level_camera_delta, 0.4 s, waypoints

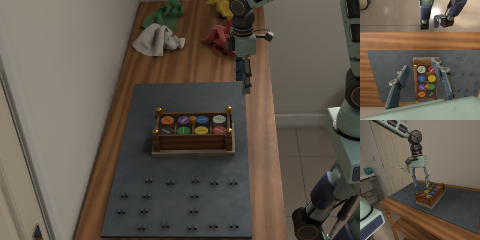R 136 1031 1549, 0 100 0, 19 0 -98, 70. Base. Camera 1261, -4 60 80, 100 7 0

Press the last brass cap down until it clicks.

R512492493500500499500 B500500500
